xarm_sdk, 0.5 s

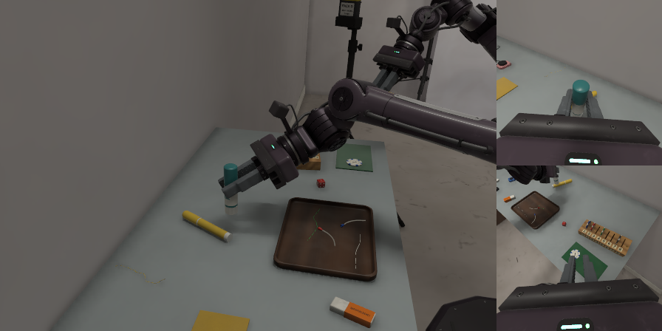R 499 -94 168, 48 47 -74, 70 -71 0, 14. L 770 310 92, 80 41 -45, 46 -89 0, 24. Camera 591 947 462, 19 -87 -44, -98 -22 0
right.set_servo_cartesian([499.4, -94.4, 167.8, 180.0, -42.0, 44.7])
right.set_gripper_position(108)
left.set_servo_cartesian([770.4, 310.2, 92.3, 179.8, -63.3, 27.3])
left.set_gripper_position(186)

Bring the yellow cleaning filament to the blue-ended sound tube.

right.set_servo_cartesian([499.1, -102.6, 169.5, 180.1, -41.9, 44.3])
left.set_servo_cartesian([725.6, 234.8, 90.0, 180.6, -62.9, 36.4])
left.set_gripper_position(157)
